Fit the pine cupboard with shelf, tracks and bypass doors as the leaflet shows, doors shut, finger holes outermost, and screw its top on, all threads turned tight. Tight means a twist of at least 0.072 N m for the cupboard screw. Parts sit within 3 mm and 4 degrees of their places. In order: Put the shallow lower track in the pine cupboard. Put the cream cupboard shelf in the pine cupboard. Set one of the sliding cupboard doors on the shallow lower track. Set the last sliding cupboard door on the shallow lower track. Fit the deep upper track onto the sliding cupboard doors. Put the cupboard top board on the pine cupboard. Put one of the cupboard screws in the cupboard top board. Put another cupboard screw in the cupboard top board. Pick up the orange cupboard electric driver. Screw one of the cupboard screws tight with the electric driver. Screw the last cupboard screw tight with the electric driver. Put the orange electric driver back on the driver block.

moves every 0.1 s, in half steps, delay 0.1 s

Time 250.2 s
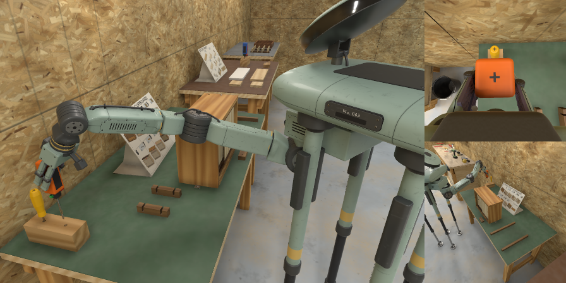C526 R374620433446583515530503596041e483595467

hold
hold
R503508497503502500500
R503520497
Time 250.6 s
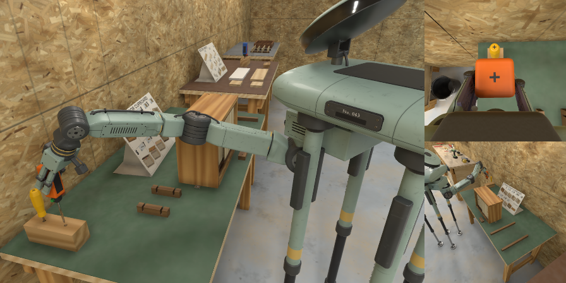C526 R373623433446583514529503596041e482596468

R501534499
R500542503
R500548500
R501548499e496516510
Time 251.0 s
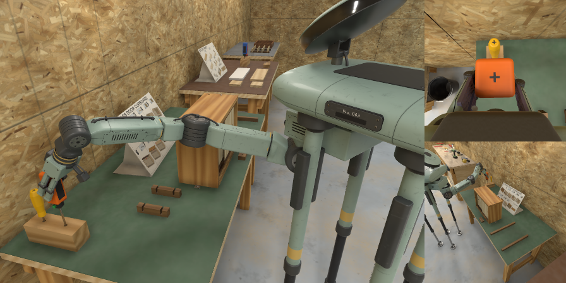C526 R374630433446583516530501595041e482600469

R501542499
R501530501
R501522501
R501516499
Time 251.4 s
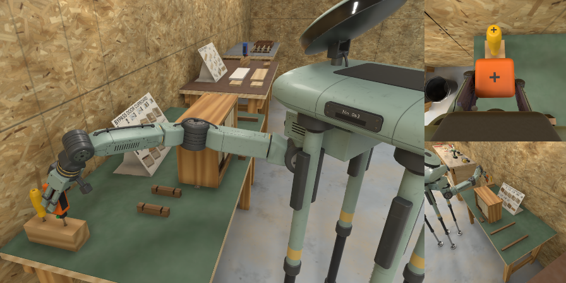C526 R374639433446583516530501595041e481604472

R501508499
hold
hold
R500500500500502500526
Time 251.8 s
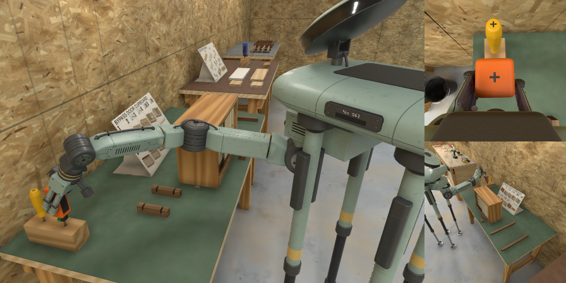C526 R374641433446583516530501595041e481605473

hold
hold
hold
hold
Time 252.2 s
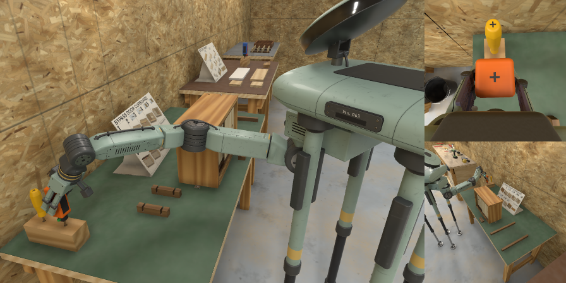C526 R374641433446582516531501595053e481605472

hold
hold
hold
R504492498
R515478495
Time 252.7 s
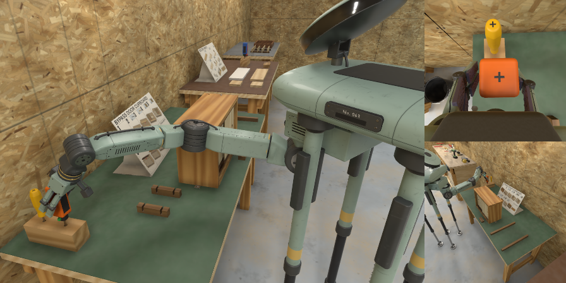C526 R374641433446582516531501595068e481605472

R529454492
R543432489
R549410486e512452517
R546398486e513442504
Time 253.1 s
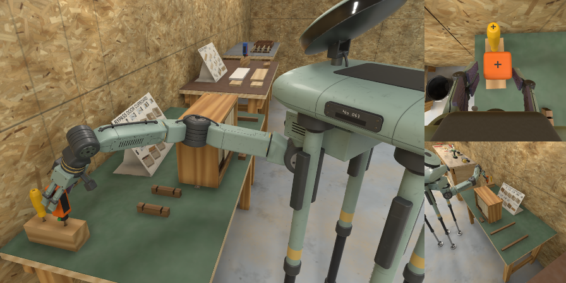C526 R380632431446582516531501595068e482601476

R535394489e512442490
R522398491e512446476
R513414495
R508440497
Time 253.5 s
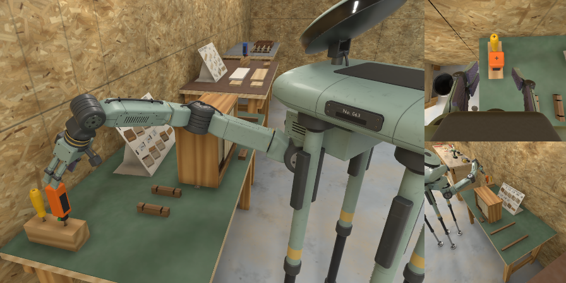C526 R387610429446582516531502595068e485589475

R504466498
R500486500
R500498500
hold
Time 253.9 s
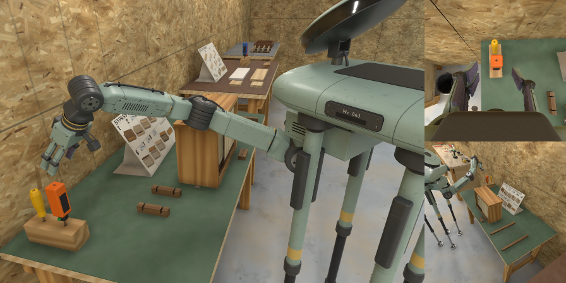C526 R389601428446583516531501595068e486584471

hold
hold
hold
hold
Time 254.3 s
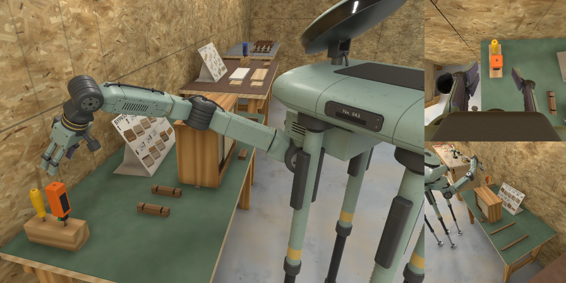C526 R389601428446582516531501595068e486584471

hold
hold
hold
hold
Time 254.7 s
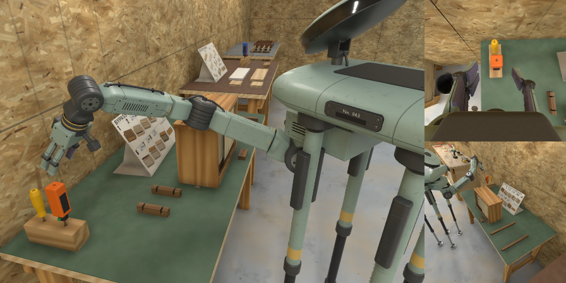C526 R389601428446582516531501595068e486584471

done
